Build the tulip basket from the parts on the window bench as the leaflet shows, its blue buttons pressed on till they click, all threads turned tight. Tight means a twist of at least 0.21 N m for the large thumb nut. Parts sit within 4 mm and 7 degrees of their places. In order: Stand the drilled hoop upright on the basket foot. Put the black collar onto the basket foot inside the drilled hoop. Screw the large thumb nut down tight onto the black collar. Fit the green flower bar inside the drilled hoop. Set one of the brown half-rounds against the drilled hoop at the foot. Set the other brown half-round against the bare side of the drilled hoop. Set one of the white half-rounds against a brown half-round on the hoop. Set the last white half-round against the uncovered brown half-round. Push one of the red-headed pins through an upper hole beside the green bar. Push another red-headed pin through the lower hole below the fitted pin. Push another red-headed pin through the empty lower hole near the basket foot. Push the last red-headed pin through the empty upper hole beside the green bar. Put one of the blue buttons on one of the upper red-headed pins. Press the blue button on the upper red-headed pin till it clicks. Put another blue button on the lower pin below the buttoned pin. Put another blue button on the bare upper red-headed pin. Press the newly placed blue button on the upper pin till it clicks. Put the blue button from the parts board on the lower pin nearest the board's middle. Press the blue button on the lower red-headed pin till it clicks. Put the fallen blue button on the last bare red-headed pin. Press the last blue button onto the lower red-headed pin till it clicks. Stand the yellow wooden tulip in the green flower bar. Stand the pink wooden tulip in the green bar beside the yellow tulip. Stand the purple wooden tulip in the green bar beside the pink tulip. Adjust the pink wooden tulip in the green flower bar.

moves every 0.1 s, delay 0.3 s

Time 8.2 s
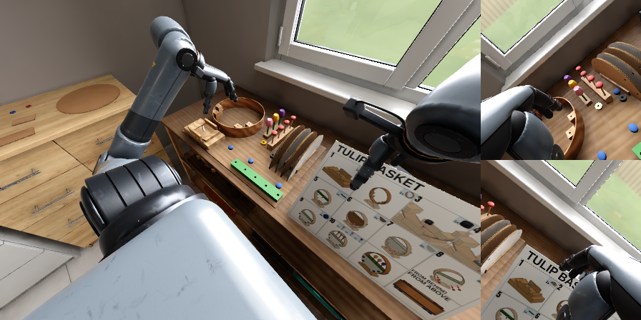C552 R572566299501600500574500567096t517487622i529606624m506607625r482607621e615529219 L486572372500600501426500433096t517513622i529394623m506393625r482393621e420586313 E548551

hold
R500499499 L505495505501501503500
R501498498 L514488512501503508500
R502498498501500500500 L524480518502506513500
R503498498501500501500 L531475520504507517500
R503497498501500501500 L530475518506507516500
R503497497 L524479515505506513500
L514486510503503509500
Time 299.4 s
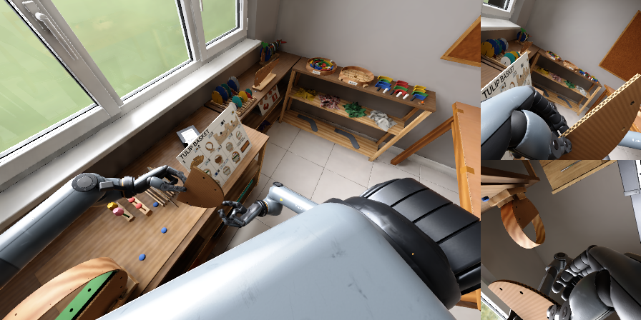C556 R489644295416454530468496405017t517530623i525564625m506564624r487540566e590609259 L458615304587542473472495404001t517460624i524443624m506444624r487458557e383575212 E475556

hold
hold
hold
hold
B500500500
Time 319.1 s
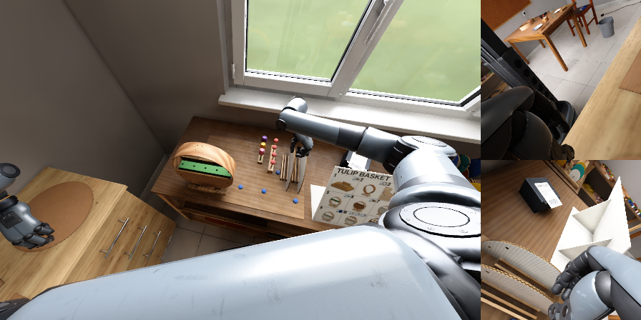C557 R570649362485599495594513468012t517533623i525561624m506561624r487540567e601573301 L340642270490599495426496567016t517470624i525437624m506437624r487460566e376558227 E490557

R500504500
hold
hold
hold
hold
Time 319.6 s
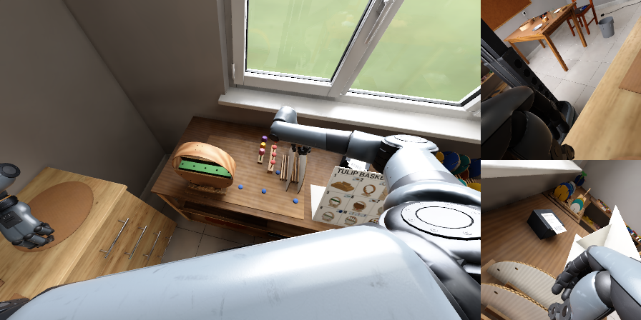C557 R573652365500600500597500477012t517533623i525561624m506561624r487540567e598574302 L340642270490599495426496567016t517470624i525437624m506437624r487460566e376558227 E490557

R500509499
R500518499
R500519499
R500515500
R501513500
R500511500
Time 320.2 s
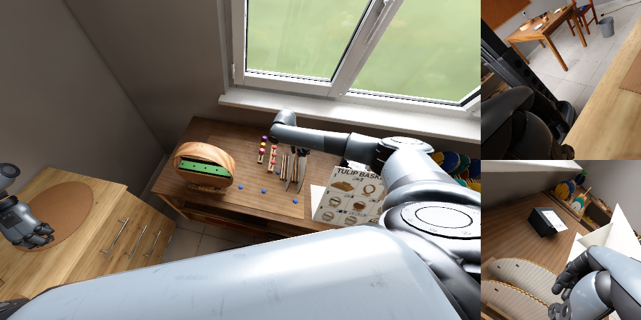C557 R573657364500600500597500477012t517533623i525561624m506561624r487540567e596577302 L340642270490599495426496567016t517470624i525437624m506437624r487460566e376558227 E490557

R500507499
hold
R500500500
hold
hold
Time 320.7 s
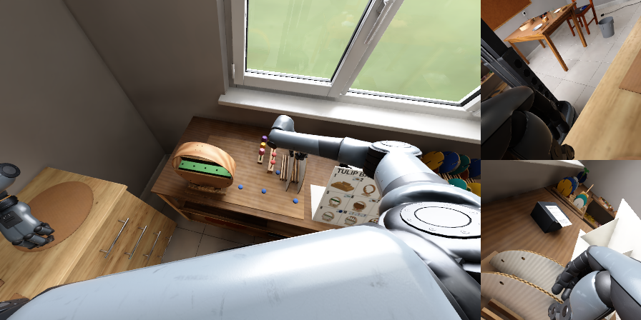C557 R573663364500600500597500477012t517533623i525561624m506561624r487540567e594579302 L340642270490599495426496567016t517470624i525437624m506437624r487460566e376558227 E490557

hold
hold
hold
hold
hold
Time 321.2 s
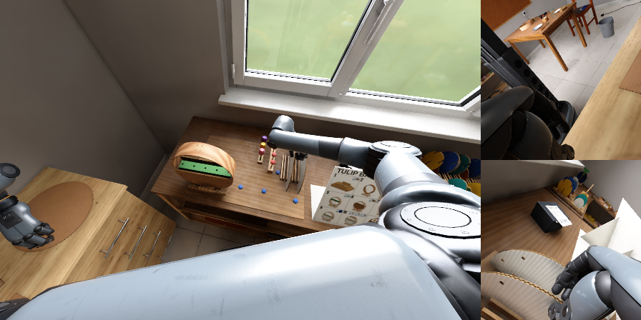C557 R573663364500600500597500477012t517533623i525561624m506561624r487540567e594579302 L340642270490599495426496567016t517470624i525437624m506437624r487460566e376558227 E490557

Rt500504500i500496500m500495500 Lt500502499i500498500m500498500
hold
Rt500504500i500495500m500495500 Lt500502500
Rt500504500i500495500m500495500
Ri500495500m500495500
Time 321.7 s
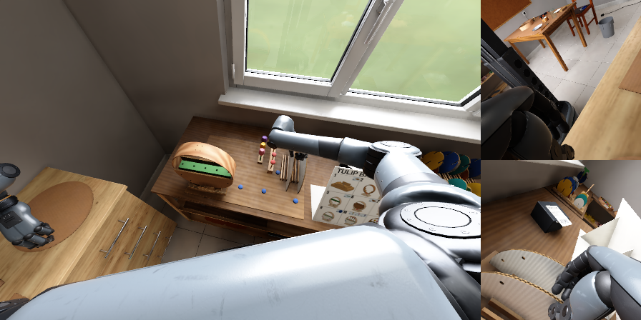C557 R573663364500600500597500477008t517535623i525559625m506559625r487540567e594579302 L340642270490599495426496567018t516470623i525436624m506436624r487460566e376558227 E490557

Rt500501499i500499499m500499499
Rt501508497i500498498m500497497r500500498
Rt502514495i500496498m500495497r500500497
R500493500t502515495i499494498m500494497r500500497 L505498501501501499500
R500479500t502513495r500500497e508488501 L512495502501502497500
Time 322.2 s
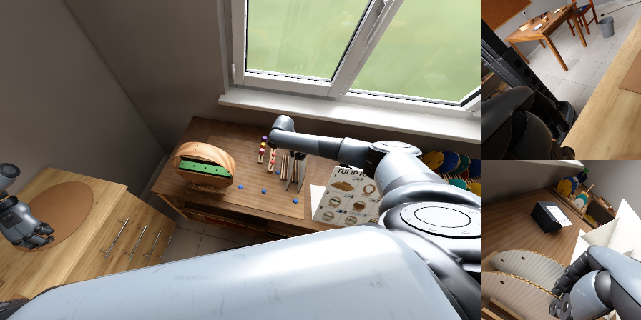C557 R573663364500600500597500477002t517536623i524554624m506554625r487540567e594579302 L340642270490599495426496567020t516472624i525435624m506435624r487460566e376558227 E490557

R501468499500500501500i499493497m500493496r500500497e513483501 L520492503502504495500
R502464497499501503500r500500497 L526489504503505493500
R501468488496502508500m500493497r500500497 L530487505504506491500
R501476474492503515500 L533485506504507490500
R499483462489504520500r500501497 L536485506504507490500
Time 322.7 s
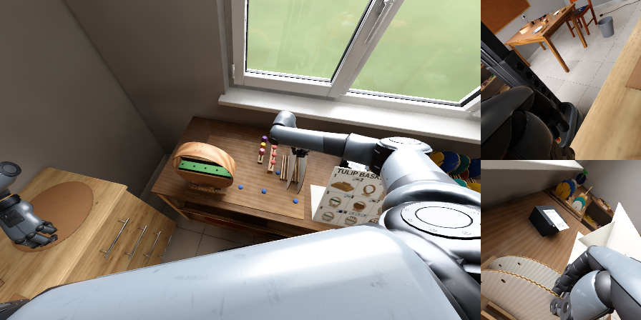C558 R573653364499600500597501477000t517539623i524555624m506554624r487540562e600573302 L347639271495600498429498571020t516472624i525435624m506435624r487460566e375554224 E490557

R495485455487505523500 L537485506504507490500
R489485452486506524500e526480475 L537485507505507490500
R482485452484506524500m500494497r500501499 L536486508505507490500
R475484454482506523500 L535487507504507489500
R468483457481507521500 L536487507504507489500
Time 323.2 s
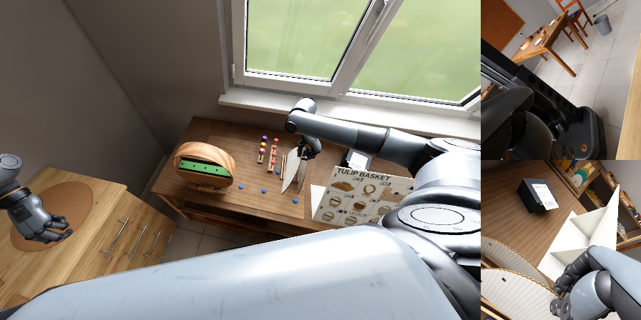C557 R570641346467593484591527468000t517539622i524555624m506554624r487541558e614564289 L366631275513599505440504580020t516472624i525435624m506435624r487460566e375545221 E490557

R462483461480507520500 L536487508504507489500
R460484466479507520500 L536487507505508489500
R458486470479506520500 L536487508505508489500
R458489473479506520500 L536487507504508489500e500499502
R458492475479507520500 L536486508505508489500
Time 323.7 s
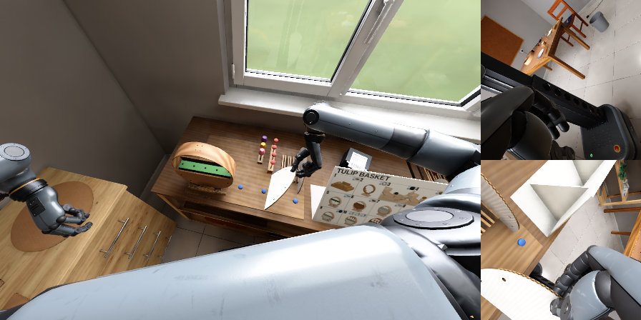C557 R553631321432564465571545445000t517539622i524555624m506554624r487542557e619562284 L387624279533594509453508588020t516472624i525435624m506435624r487460566e376541220 E490557

R458494478480507520500 L536486508505507489500
R459497479480507520500 L536485508505508488500
R458499479481507520500 L536485507505508488500
R457501480481507520500 L535485507504508489500
R457503481481507521500 L535485507504508489500
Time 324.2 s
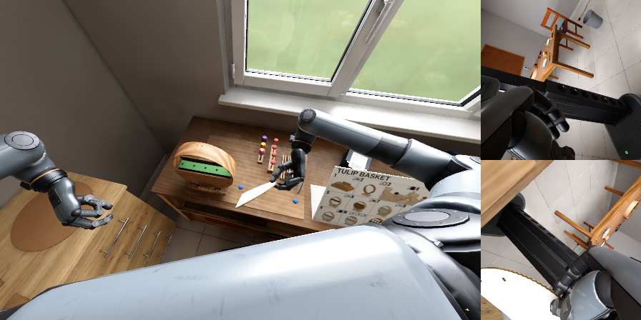C557 R530624307411520458546540421000t517539622i524555624m506554624r487542557e614574283 L408616282552584511468508594020t516472624i525435624m506435624r487460566e375542222 E490557

R456506481482508521500 L536484508505507488500e500515508
R454509481483508520500 L536485508505507489500e500515509
R452512482483508520500 L534487507504507490500e501519512
R450515484484507519500 L531490506504506491500e502519512
R453517488486506516500 L526494505503505493500
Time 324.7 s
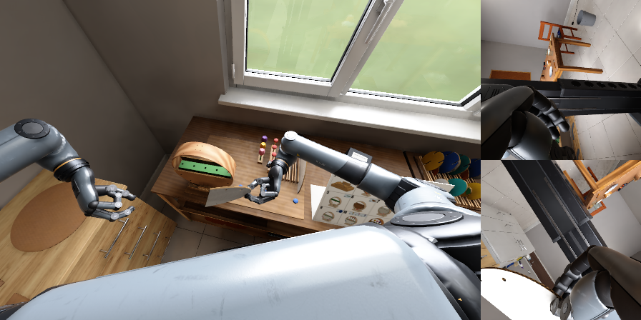C558 R505625297408472472522522405000t517539622i524555624m506554624r487542557e601595279 L428607286570571508484504599020t516472624i525435624m506435624r487460566e375551225 E490557

R459517491489505512500 L520499504502503495500
R472513495493504507500 L514501502
R488506498497502503500
L502500500
hold
